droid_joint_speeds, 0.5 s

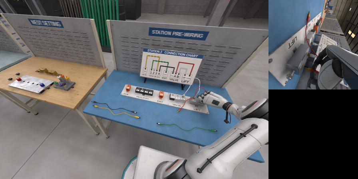R joints 43 50 85 -74 -82 0, 738 -296 98, 89 -4 -45, 7 100 4, 0, tips 25 52 154, 26 80 156, 9 64 88, -14 61 79, -32 60 72. Torso joints 572. Base. Camera 19 176 780, 67 19 -72, 27 -96 0

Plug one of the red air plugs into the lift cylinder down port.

[-0.01, -0.01, 0.01, 0.00, 0.01, 0.00, 1.00, -0.001, -0.012, 0.006, -0.003, 0.012, 0.006, 0.000, 0.000, 0.002, 0.001, -0.001, 0.003, 0.001, 0.001, 0.002, 0.000, 0.000, 0.000, 0.000]
